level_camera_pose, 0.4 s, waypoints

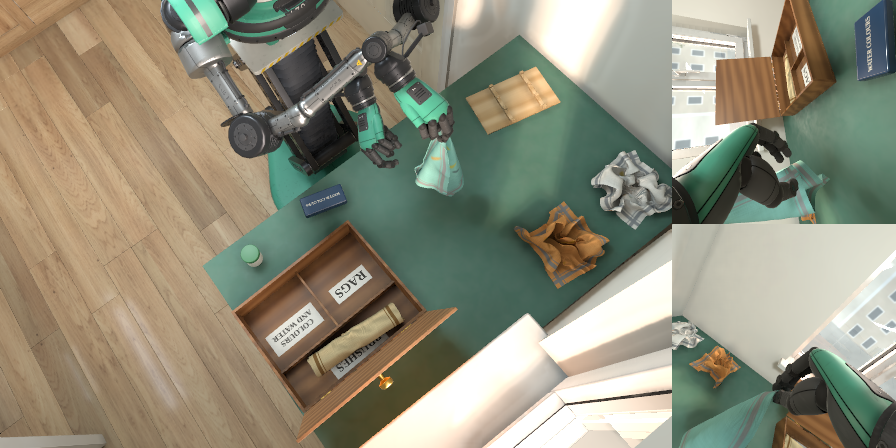R 93 1036 559, 23 93 -27, 62 -36 -70, 0, tips 16 40 125, 24 51 125, 8 49 126, -10 43 56, -22 42 51. L -7 1216 612, 68 70 -21, 30 -1 95, 31, tips 15 -24 124, 24 -70 125, 6 -70 125, -10 -40 66, -21 -39 60. Base. Camera 2203, -11 93 34, 99 12 0
R523759390523593473562464430000t500500500i500500500m500500500r500500500l500500500 L498804403568570479530499595031t500500500i500500500m500500500r500500500l500500500 B500500500

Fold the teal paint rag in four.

Rt501522491i498492496m497489494
